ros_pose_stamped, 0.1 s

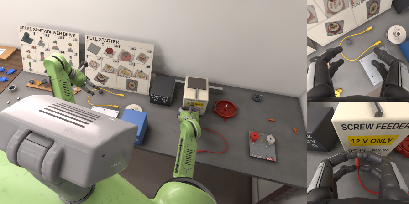R 657 -89 51, 79 19 -58, 24 -97 0, 0, tips 19 -6 129, 18 4 129, -18 11 130, -18 -12 131. L 550 440 150, 40 -18 -90, -41 -91 0, 75, tips 18 46 147, 18 -45 147, -18 -45 147, -18 45 147. Base. Camera -21 -178 981, 56 25 -79, 38 -92 -2
right_pose: {position: {x: 0.6570, y: -0.0885, z: 0.0507}, orientation: {x: -0.883, y: -0.109, z: -0.453, w: 0.054}}
right_gripper: {position: 0.0000}
right_thumb: {thumb_x: 0.0191, thumb_y: -0.0058, thumb_z: 0.1293}
right_index: {index_x: 0.0184, index_y: 0.0038, index_z: 0.1294}
right_middle: {middle_x: -0.0184, middle_y: 0.0108, middle_z: 0.1302}
right_ring: {ring_x: -0.0184, ring_y: -0.0121, ring_z: 0.1305}
left_pose: {position: {x: 0.5503, y: 0.4395, z: 0.1502}, orientation: {x: 0.953, y: -0.203, z: 0.218, w: 0.046}}
left_gripper: {position: 0.0753}
left_thumb: {thumb_x: 0.0184, thumb_y: 0.0458, thumb_z: 0.1469}
left_index: {index_x: 0.0184, index_y: -0.0455, index_z: 0.1467}
left_middle: {middle_x: -0.0184, middle_y: -0.0455, middle_z: 0.1467}
left_ring: {ring_x: -0.0184, ring_y: 0.0455, ring_z: 0.1467}
base: {forward: 0.0000, left: 0.0000, turn_left: 0.000}

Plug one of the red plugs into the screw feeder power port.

right_pose: {position: {x: 0.6589, y: -0.0882, z: 0.0509}, orientation: {x: -0.883, y: -0.108, z: -0.454, w: 0.054}}
right_thumb: {thumb_x: 0.0187, thumb_y: 0.0097, thumb_z: 0.1172}
right_index: {index_x: 0.0184, index_y: -0.0202, index_z: 0.1094}
right_middle: {middle_x: -0.0184, middle_y: -0.0157, middle_z: 0.1094}
right_ring: {ring_x: -0.0184, ring_y: 0.0149, ring_z: 0.1102}
left_pose: {position: {x: 0.5509, y: 0.4394, z: 0.1499}, orientation: {x: 0.954, y: -0.203, z: 0.218, w: 0.046}}
left_gripper: {position: 0.0759}
left_thumb: {thumb_x: 0.0184, thumb_y: 0.0456, thumb_z: 0.1469}
left_index: {index_x: 0.0184, index_y: -0.0462, index_z: 0.1468}
left_middle: {middle_x: -0.0184, middle_y: -0.0462, middle_z: 0.1468}
left_ring: {ring_x: -0.0184, ring_y: 0.0462, ring_z: 0.1468}
base: {forward: 0.0000, left: 0.0002, turn_left: 0.001}
